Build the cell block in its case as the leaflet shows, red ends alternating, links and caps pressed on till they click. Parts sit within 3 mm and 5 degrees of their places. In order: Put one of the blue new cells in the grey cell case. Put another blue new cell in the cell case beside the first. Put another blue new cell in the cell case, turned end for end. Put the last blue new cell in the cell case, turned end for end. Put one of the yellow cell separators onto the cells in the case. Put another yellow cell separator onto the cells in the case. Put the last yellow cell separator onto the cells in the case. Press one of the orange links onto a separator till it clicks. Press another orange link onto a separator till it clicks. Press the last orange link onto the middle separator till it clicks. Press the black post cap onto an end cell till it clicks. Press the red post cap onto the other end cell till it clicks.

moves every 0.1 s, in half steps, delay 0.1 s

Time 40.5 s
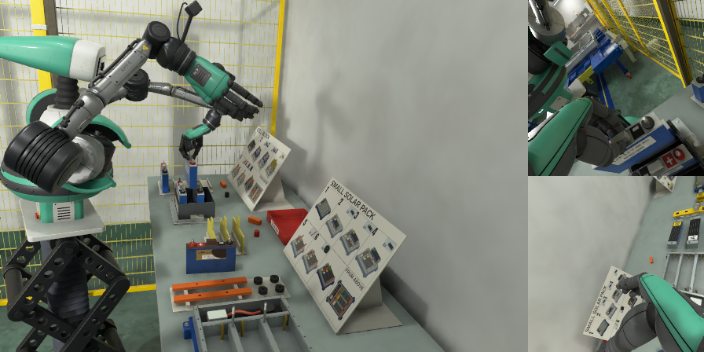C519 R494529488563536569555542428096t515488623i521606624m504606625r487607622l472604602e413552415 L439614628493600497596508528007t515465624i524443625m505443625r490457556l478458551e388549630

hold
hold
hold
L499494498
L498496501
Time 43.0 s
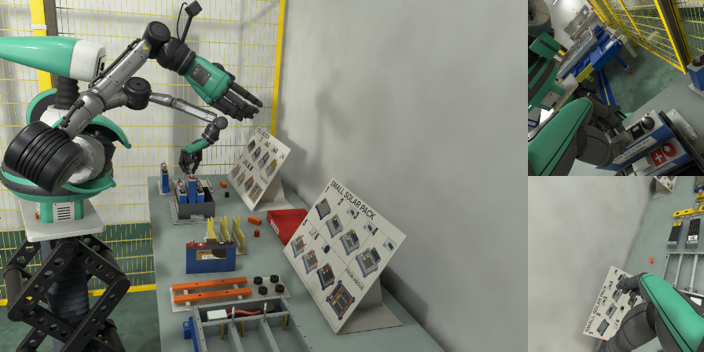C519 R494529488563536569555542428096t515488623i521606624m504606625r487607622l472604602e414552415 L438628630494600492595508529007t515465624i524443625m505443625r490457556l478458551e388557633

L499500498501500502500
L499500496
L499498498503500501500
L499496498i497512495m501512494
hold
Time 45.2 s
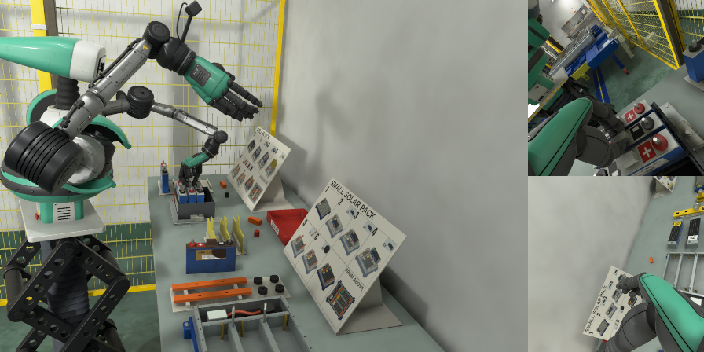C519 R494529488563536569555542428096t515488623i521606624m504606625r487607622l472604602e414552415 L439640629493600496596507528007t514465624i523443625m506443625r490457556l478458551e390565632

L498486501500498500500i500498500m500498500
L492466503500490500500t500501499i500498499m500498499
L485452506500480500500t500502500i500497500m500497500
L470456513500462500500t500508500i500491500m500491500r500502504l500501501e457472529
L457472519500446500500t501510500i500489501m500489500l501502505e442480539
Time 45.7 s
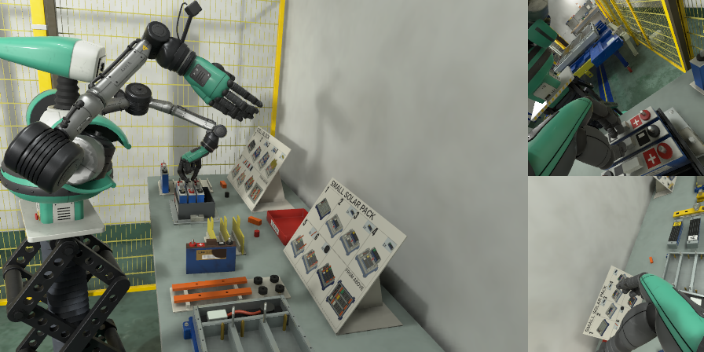C519 R494529488563536569555542428096t515488623i521606624m504606625r487607622l472604602e414552415 L437634629494600496593507535012t514467624i523440625m506440625r490457556l478458551e387562635

L452482523498440501500r500502507l500501504e428486539
L452488523498438501500r500500504l500501503e422498541
L453494520498436501500r500500503l500500502e410512542
L453496520500438500500r500500502
L453498520500438500500r500500502l500500502
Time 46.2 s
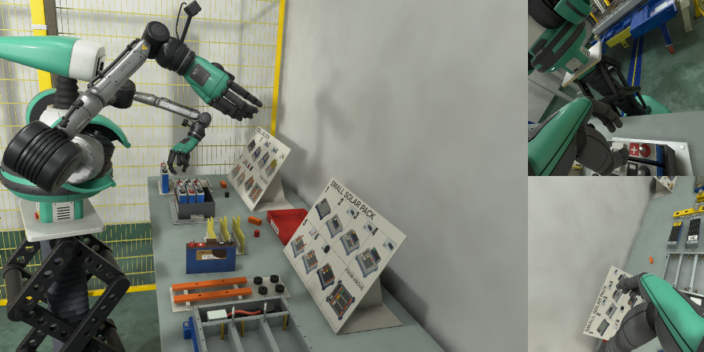C519 R493529488563536569555541428096t515488623i521606624m504606625r487607622l472604602e414552415 L426629634497600494562507578033t515477624i523429626m506429625r490459563l478460556e368560645

L453496520498438501500r500500502e399520525
L453498520498438501500l500500502
L451500521500438500500r500501501l501500501
L451502521500438500500r500501501l501500501
L453502520498438501500
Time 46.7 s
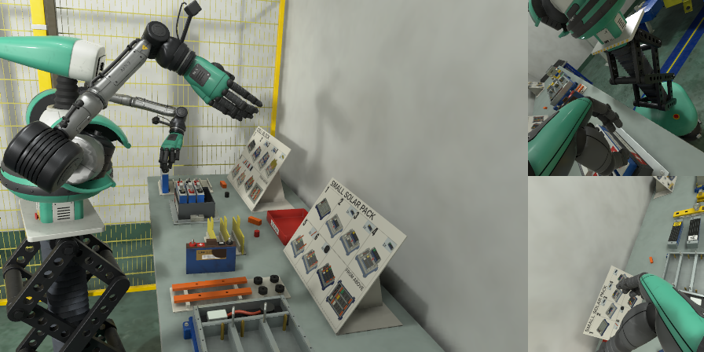C519 R493529488563536569555542428096t515488623i521606624m504606625r487607622l472604602e414552415 L413629640500600493510507599033t515477624i523429626m506429625r490459565l478460559e341564650

L453502520497438499500
L453502520500438500500
L453504520500438500500
L453504520500438500500
L453504520500438500500
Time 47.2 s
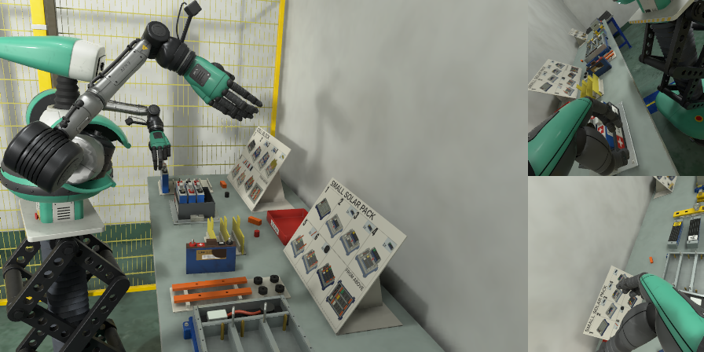C519 R493529488563536569555542428096t515488623i521606624m504606625r487607622l472604602e414552415 L401630645504600494454507589033t515477624i523429626m506429625r490460566l479460559e314571645

L453504520500438500500e415544442
L453504520500438500500
L455506519500438500500
L452508518498438501500
L453506520500438500500
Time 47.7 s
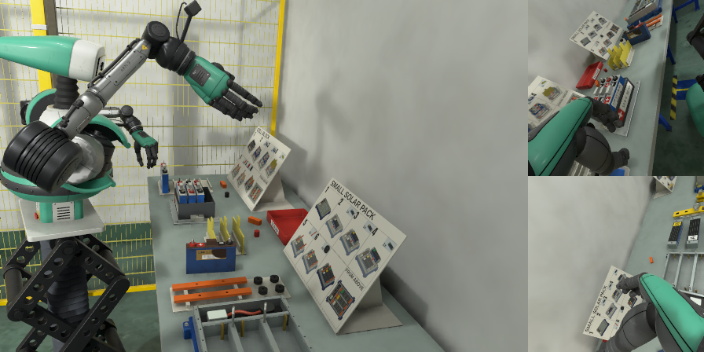C519 R493529488563536569555541428096t515488623i521606624m504606625r487607622l472604602e414552415 L389631650506600497413507549033t515477624i523429626m506429625r490460566l479460559e292582630

L455506519500438500500e449522428
L455506519500440500500e455514429
L455506519500440500500e460510430
L453506520500438500500e464498433
L455508519500438500500e469496436
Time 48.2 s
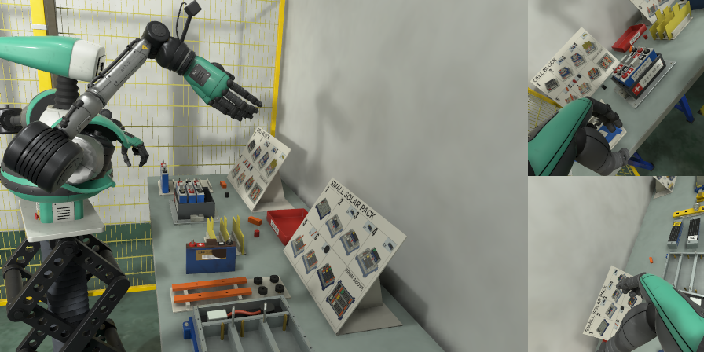C519 R493529488563536569555542428096t515488623i521606624m504606625r487607622l472604602e414552415 L376633655507600501400507495033t515477624i523429626m506429625r490460566l479460559e278586611

L456506518500440500500e476494444
L462506516500448500500e485496457
L470506513500458500500e490500468
L483504507500476500500
hold
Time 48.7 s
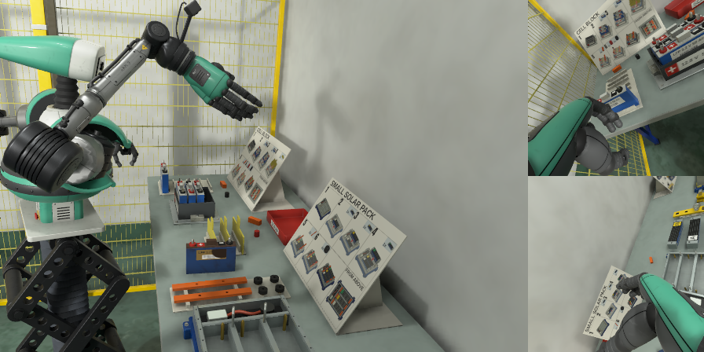C519 R493529488563536569555542428096t515488623i521606624m504606625r487607622l472604602e414552415 L366635660506600504415507447033t515477624i523429626m506429625r490460566l479460559e273585598

hold
L500500500498500501500
hold
hold
hold
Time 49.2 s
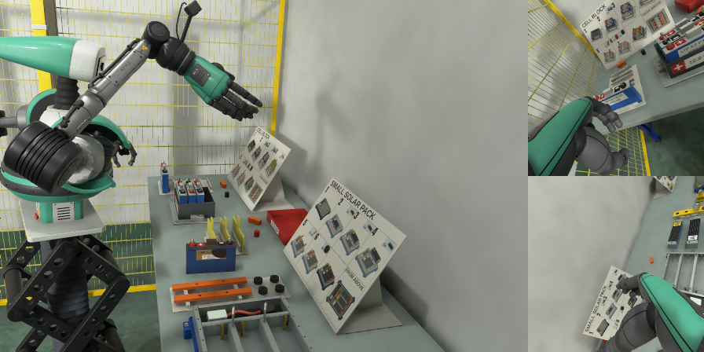C519 R493529488563536569555542428096t515488623i521606624m504606625r487607622l472604602e414552415 L365635660506600504418507444033t515477624i523429626m506429625r490460566l479460559e273586597

hold
L503500501
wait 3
B501503496
B504512483
B509524465
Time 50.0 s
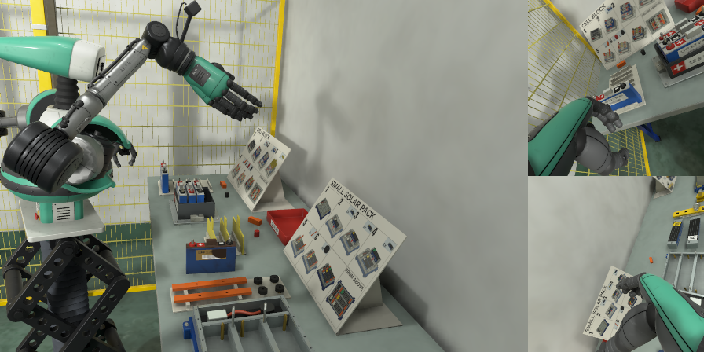C519 R493529488563536569555542428096t515488623i521606624m504606625r487607622l472604602e413552416 L366635660506600504417507444033t515477624i523429626m506429625r490460566l479460559e273586598

B513535450
B516543440
B517545436
B516542439
B513536448
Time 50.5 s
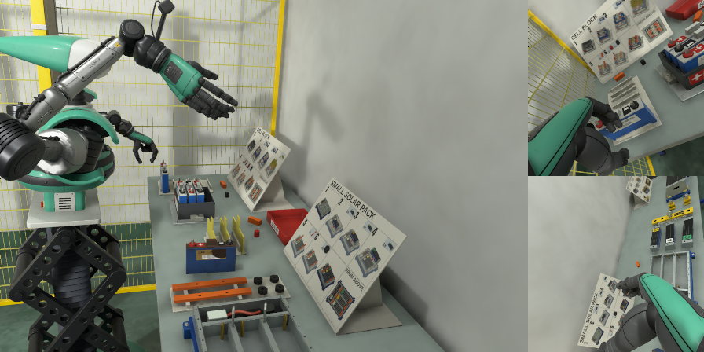C519 R480529486575536556541541419096t515488623i521606624m504606625r487607622l472604602e388552428 L386636679506600502409507460033t515477624i523429626m506429625r490460566l479460559e284586633

B509526463
B505513481
hold
hold
hold
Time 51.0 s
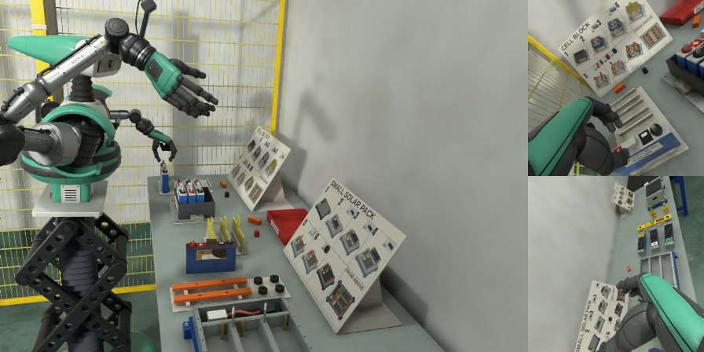C519 R472529486581536547532541415096t515488623i521606624m504606625r487607622l472604602e375552438 L401636687506600502405506471033t515477624i523429626m506429625r490460566l479460559e294586654

hold
hold
hold
hold
hold
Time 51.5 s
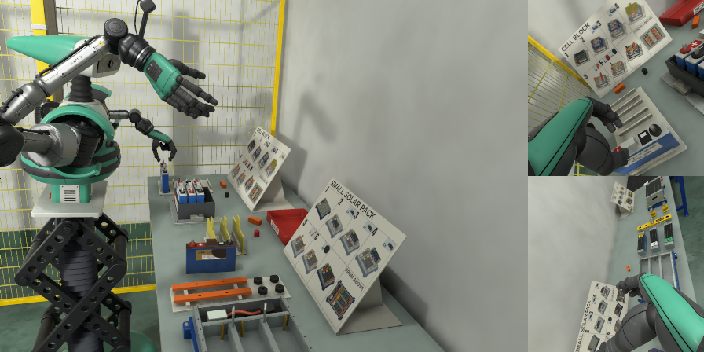C519 R472529485580536547532541415096t515488623i521606624m504606625r487607622l472604602e375552438 L400636687506600502405507471033t515477624i523429626m506429625r490460566l479460559e294586654

hold
hold
L499514503t500497501i501505500m500504500
L498526501498502501500t500496501m500505500
L498532501t500496500i500506500m500505500
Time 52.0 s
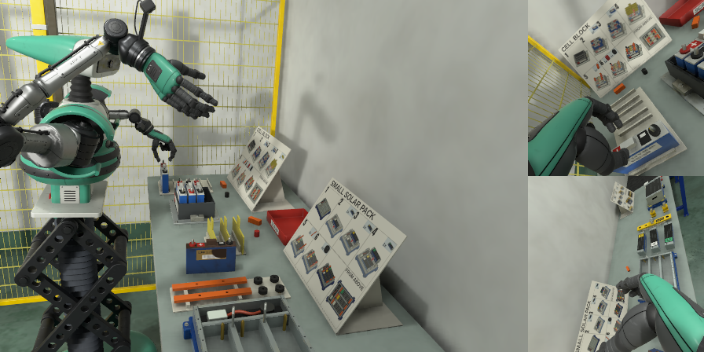C519 R472529485580536547532542415096t515488623i521606624m504606625r487607622l472604602e375552438 L400636687506600502405507471032t515477624i523430626m506430625r490460566l479460559e294586654

L498530501500502500500t500494500i500506500m500505500
L497522499t500494500i500506500m500505500
L499514498i500506500m500505500
L500506500t500495500i500506500m500505500
Lt500495500i500506500m500505500
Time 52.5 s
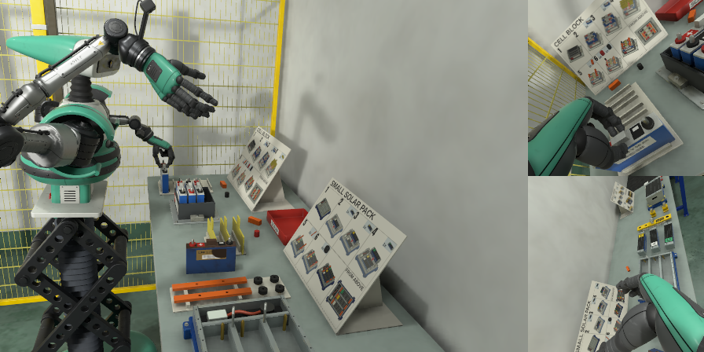C519 R472529485580536547532542415096t515488623i521606624m504606625r487607622l472604602e375552438 L400643687506600501404506472015t515469625i524440626m506438625r490460566l479460559e294585654

Lt500495500i500501500m500505500
Lt500498500i499502499m500501500
Lt500490496i498508497m499504497r500500499
Lt501481492i497513495m499508495r500500497l500500498
Lt502475489i497515494m499512494
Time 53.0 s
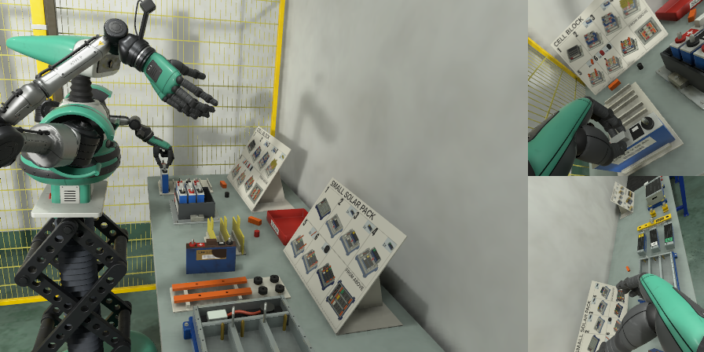C519 R472529485580536547532542415096t515488623i521606624m504606625r487607622l472604602e375552438 L400643687506600501404506472008t515465625i524443626m506442625r490460566l479460559e294585654

Lt503476490m500511495r500500497l501500497
Lr500500497
Lr500500497l501499498
Lt502477491r500500497l500500498
L499498503
Lr500499497l500500498e499504498
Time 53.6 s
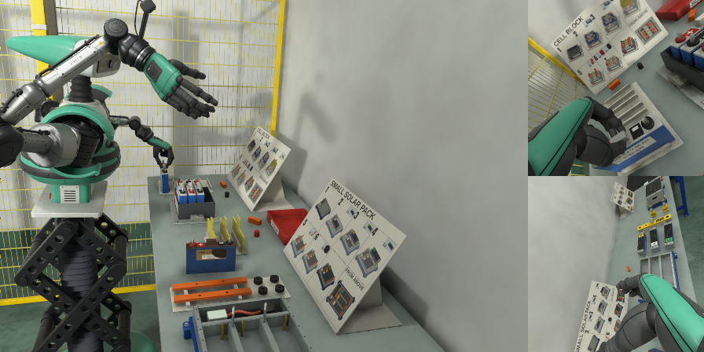C519 R472529485580536547532542415096t515488623i521606624m504606625r487607622l472604602e375552438 L400644687506600501404506472007t516464624i524443626m507443625r490460560l479460555e294585654

hold
hold
L500498500r500499498l500499498
L500480500
L500446500e497500495
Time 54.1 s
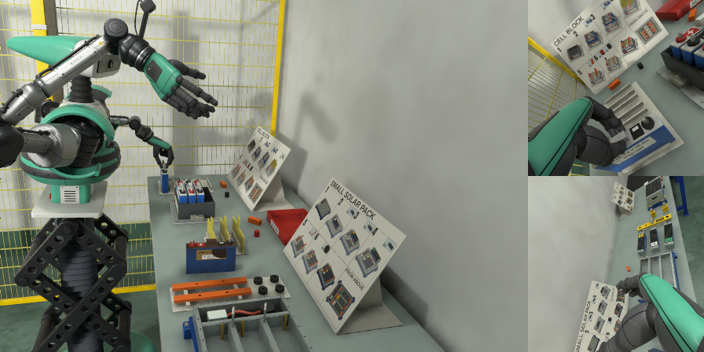C519 R472529485580536547532542415096t515488623i521606624m504606625r487607622l472604602e375552438 L400644687506600501404506472007t516465624i524443626m507443625r490459557l479460552e294586654

L504410499500506500500r499498499l500499499e501498502
L513380498500518500500e513498520
L523386484500536500500e524500535
L531414464500552500500
L536442454500562500500
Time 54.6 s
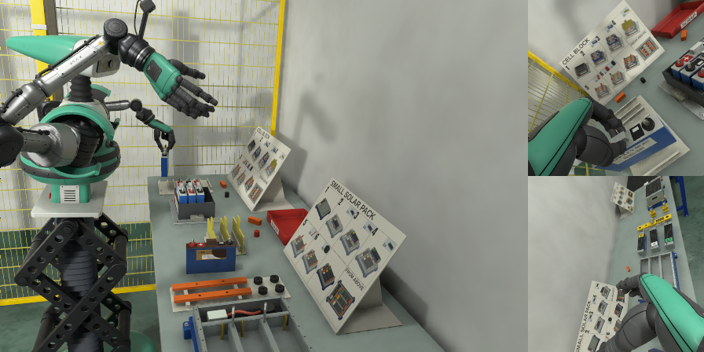C519 R472529485580536547532541415096t515488623i521606624m504606625r487607622l472604602e375552438 L402622686506600500401506484007t515465624i524444626m507443625r490457556l478458551e296585657

L539456454500564500500
L540464459500564500500e555496557
L539470461499564498500e559494555
L540476463499564498500e566486554
L539478461500564500500
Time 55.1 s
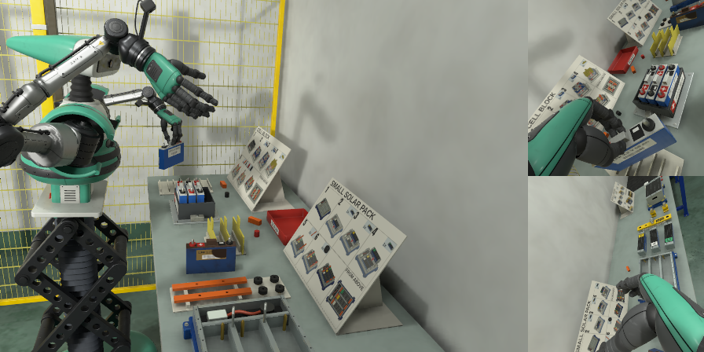C519 R472529485580536547532541415096t515488623i521606624m504606625r487607622l472604602e375552438 L412612675506600497409506541007t515465624i524444626m507443625r490457556l478458551e309584671

L541480460500564500500
L541480460499562498500t504476490i497513495m498511494
L539484461500562500500
L536486461500564500500
L538486460500564500500
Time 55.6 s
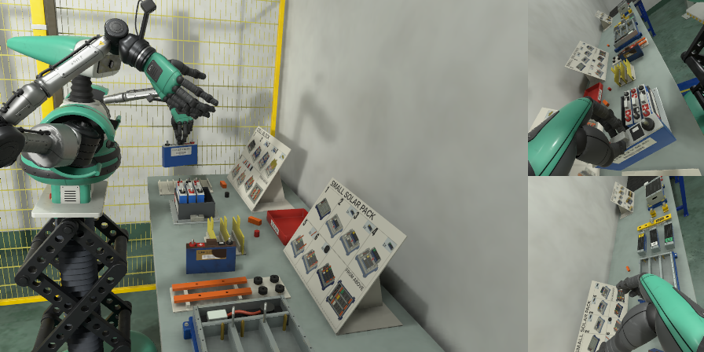C519 R472529485580536547532541415096t515488623i521606624m504606625r487607622l472604602e375552438 L422608665503600494447507584007t515465624i524444626m506443625r490457556l478458551e329576683

L539488461500562500500
L539488461500562500500
L538490460500564500500e602464501
L538490460500564500500e605464494
L538490460500562500500e602470487
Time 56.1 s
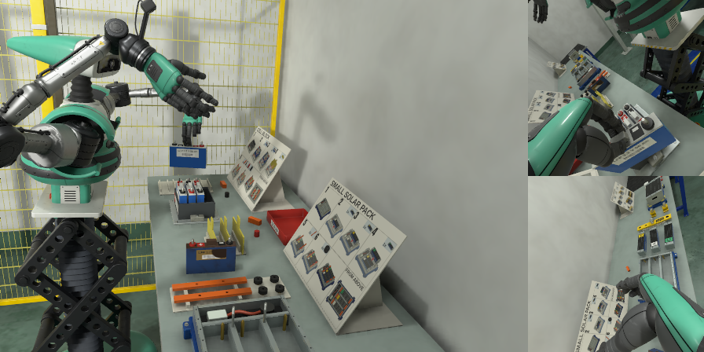C519 R472529485580536547532541415096t515488623i521606624m504606625r487607622l472604602e375552438 L433606655499600493503507600007t515465624i524444626m506443625r490457556l478458551e355567687

L538494460500562500500e602478479
L539494461500564500500e599482472
L539494461500564500500e595484465
L538496460502562499500e595486458
L537496458502562499500e588488452
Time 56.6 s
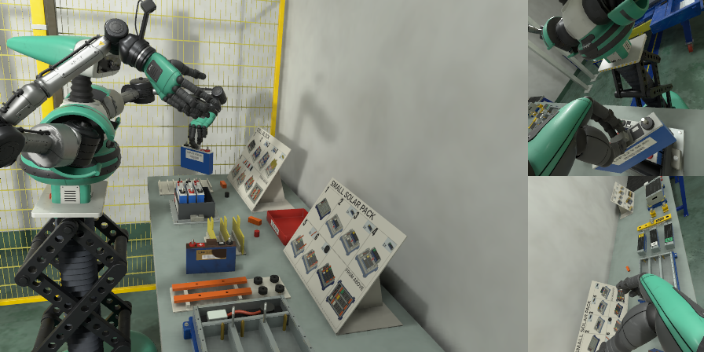C519 R473529485580536547532541415096t515488623i521606624m504606625r487607622l472604602e375552438 L443606645495600494557508581007t515465624i524444626m506443625r490457556l478458551e382561681

L536500461502564499500e583494448
L536506461500562500500e576494444
L535512462500558500500e565476439
L524526472502544499500e550476449
L513538487502522499500e524494474
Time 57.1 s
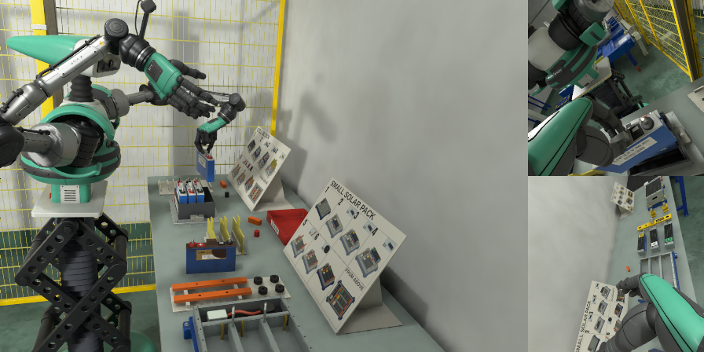C519 R473529485580536547532541415096t515488623i521606624m504606625r487607622l472604602e375552438 L453608635492600497592508538007t515465624i524443626m506443625r490457556l478458551e403558667

L502534499e508508494
L497516502e503506501
Le497498502
hold
hold
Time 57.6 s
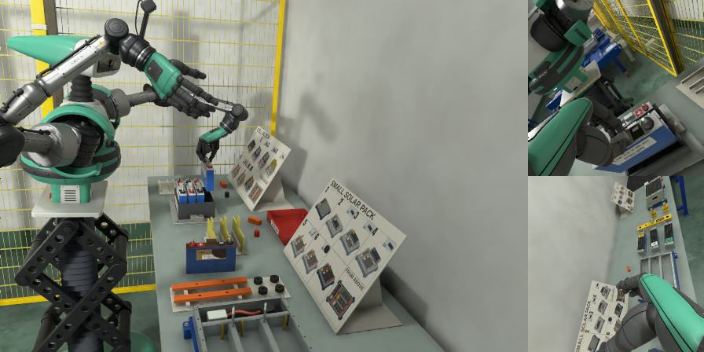C519 R472529485580536547532541415096t515488623i521606624m504606625r487607622l472604602e375552438 L454616633492600498595508529007t515465624i524444626m506443625r490457556l478458551e406559664

hold
Lt502476491m499510495
L499492498
hold
hold
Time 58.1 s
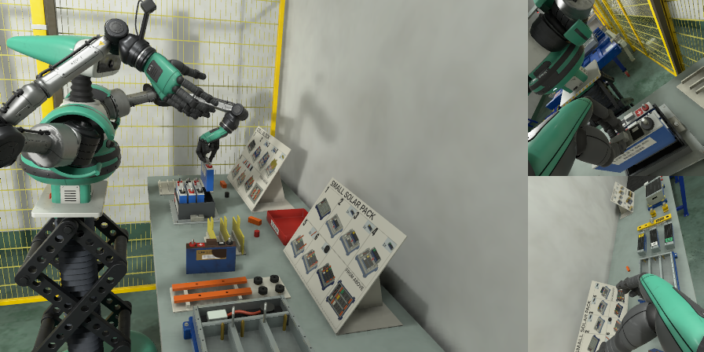C519 R473529485580536547532541415096t515488623i521606624m504606625r487607622l472604602e375552438 L454616633492600498595508529007t515465624i524444626m505443625r490457556l478458551e406558664

hold
L499504498
L497514499502500499500
L497520499
L497522499503498501500
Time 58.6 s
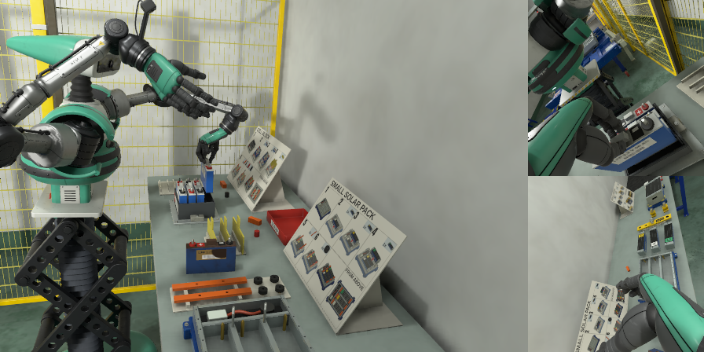C519 R473529485580536547532542415096t515488623i521606624m504606625r487607622l472604602e375552438 L454617633492600499595508529007t515465625i524444626m505443625r490457556l478458551e406559664

L499526498
L499524498
L499512498
hold
hold
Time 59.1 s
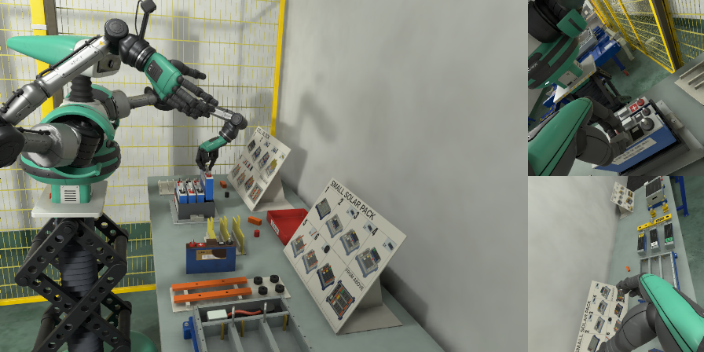C519 R473529485580536547532542415096t515488623i521606624m504606625r487607622l472604602e375552438 L454624633492600500595508530007t515465625i524444626m505443625r490457556l478458551e407563664

L499494498
L499498498502500499500
L497502499
L497502499502500499500e500496500
L498502501e503496498
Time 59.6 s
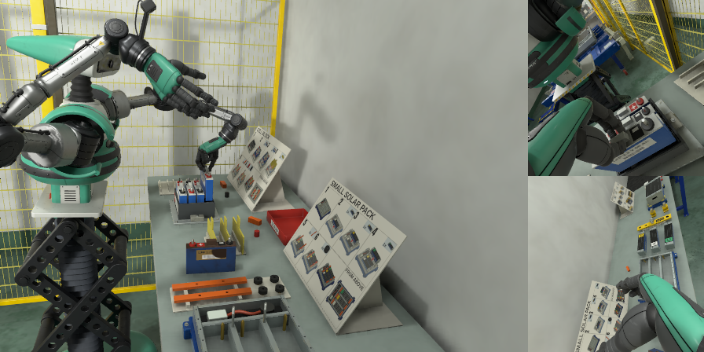C519 R473529485580536547532542415096t515488623i521606624m504606625r487607622l472604602e375552438 L454625633493600501595507530007t515465625i524444626m505443625r490457556l478458551e407563664

L500502500e503500498
L499502498e502500499
L499502496
L499500496
L499500496
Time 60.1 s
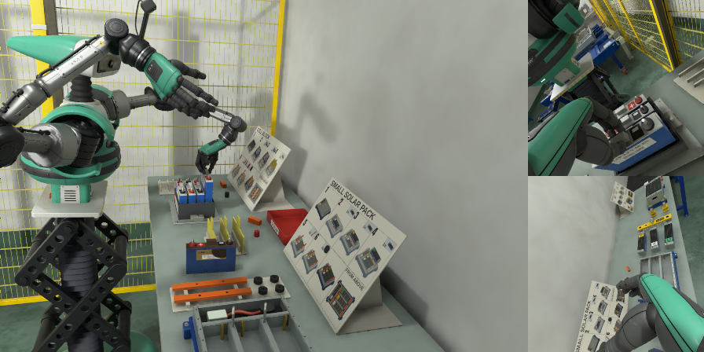C519 R473529485580536547532541415096t515488623i521606624m504606625r487607622l472604602e375552438 L454627633493600501595507530007t515465625i524444626m505443625r490457556l478458551e407563664

L499498498499500498500
L498498501
L498498501497500499500
L498498501
hold
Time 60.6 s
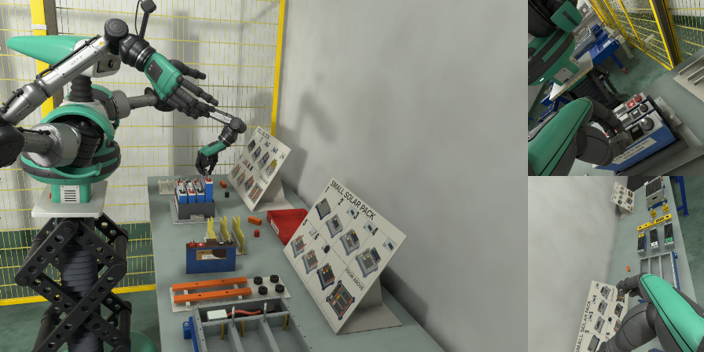C519 R472529485580536547532541415096t515488623i521606624m504606625r487607622l472604602e375552438 L454629633493600500595506530007t515465625i524444626m505443625r490457556l478458551e407564664

hold
hold
L499506503497500499500
L502518506496500498500
L502526506
L499524503497500499500
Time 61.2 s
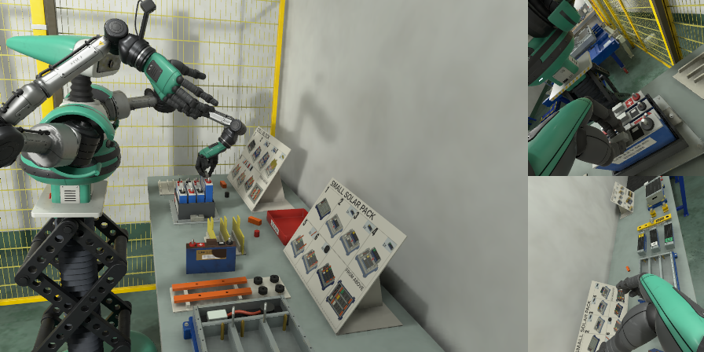C519 R472529485580536547532542415096t515488623i521606624m504606625r487607622l472604602e375552438 L454632633494600498595507530007t515465625i524444626m505443625r490457556l478458551e407565664

L497526499
L499524498e507508496
L499520498e507506496
L500512500e503506498
Le502502499
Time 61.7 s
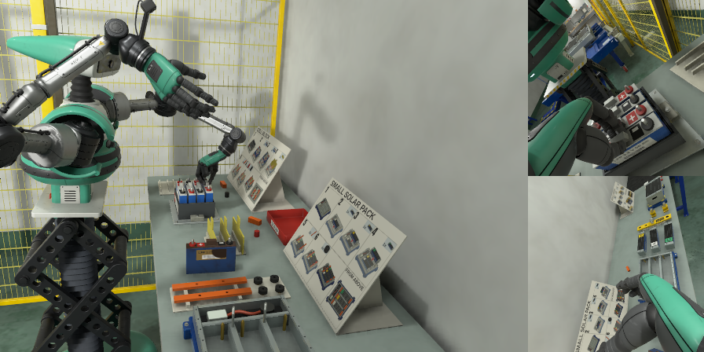C519 R473529485580536547532542415096t515488623i521606624m504606625r487607622l472604602e375552438 L454639634494600497595507529007t515465625i524444626m505443625r490457556l478458551e408569664

hold
hold
hold
L500500500t502481493i498510496m500507497
L498498501t500494498i499503499m500502499
L497494499t500501500i500499500m500499500
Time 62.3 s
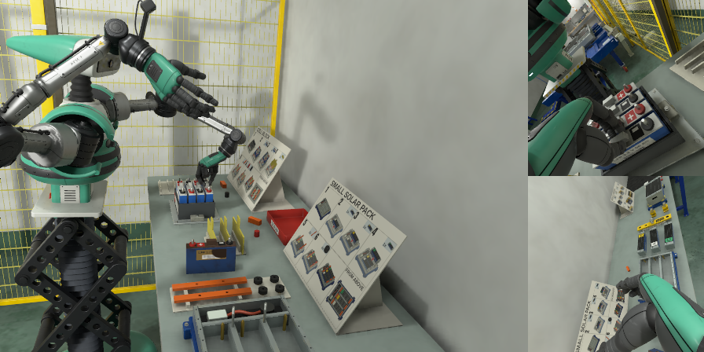C519 R472529485580536547532542415096t515488623i521606624m504606625r487607622l472604602e375552438 L454640634493600497595507530007t515465625i524444626m505443625r490457556l478458551e408569664

L497488499t500501500m500498500
L500472500t500501500i500498500m500498500
L500460500t500501500i500498500m500498500
L500454500t500505500i500493500m500494500r500501501l500501501
L499456498t501507500i500491500m500492500r500501502e494474502
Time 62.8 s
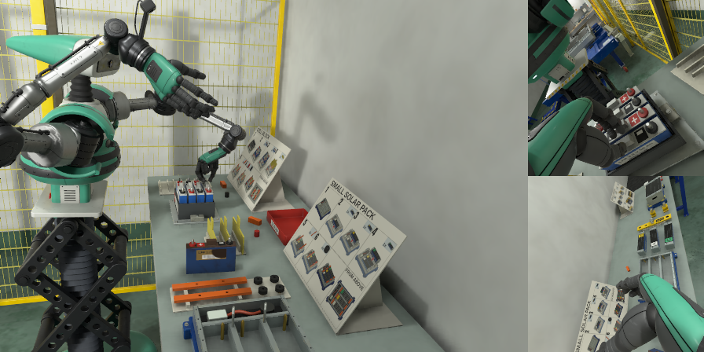C519 R472529485580536547532542415096t515488623i521606624m504606625r487607622l472604602e375552438 L454635634494600497595507530012t514468625i524441626m505441625r490457556l478458551e407567664

L500470500m501494500r500501505l501502505e496480501
Lr500501504l501501504
Lt500500499r500501507l501501506
Li500500499
Lr500501504l501501503
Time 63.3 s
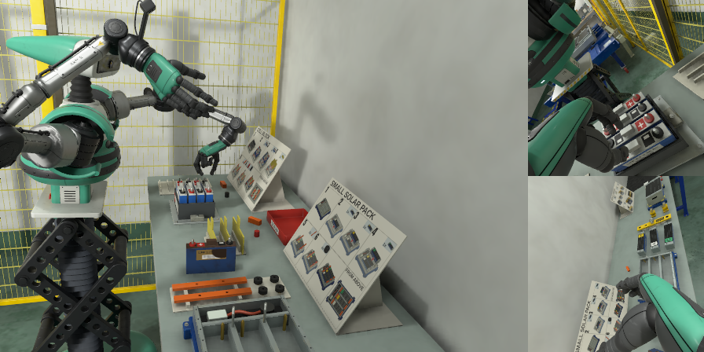C519 R472529485580536547532542415096t515488623i521606624m504606625r487607622l472604602e375552438 L454629634494600497595507530026t515474625i524432626m506433625r490459562l478460556e407564665

Lr500500502
Lr500500501l500500501
L500502500
hold
hold
hold
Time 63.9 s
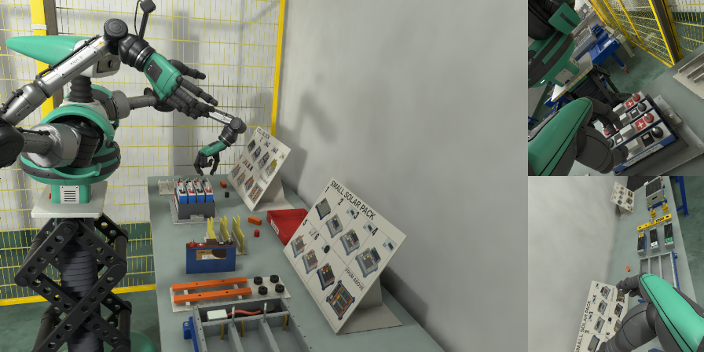C519 R472529485580536547532542415096t515488623i521606624m504606625r487607622l472604602e375552438 L454629634494600497595507530026t515473624i524433625m506433625r490460566l479461559e407564665

B500499500
B501495499
B501490497
B502484495
B502478494
B503473492
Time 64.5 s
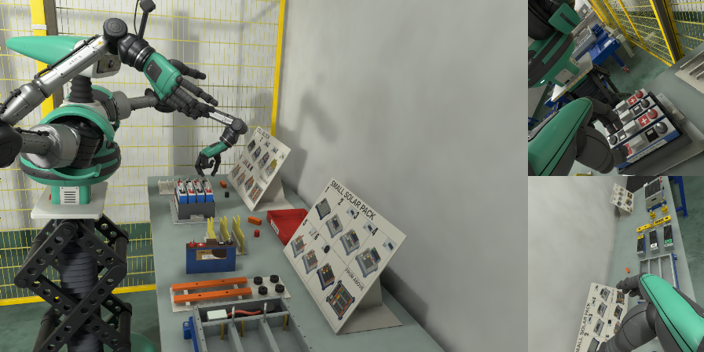C519 R473529481581536547531541414096t515488623i521606624m504606625r487607622l472604602e375552435 L456629630494600497596507529026t515473624i524433625m506433625r490460566l479461559e409564661

B503468491
B504463490
B504459488
B505455487
B505450486
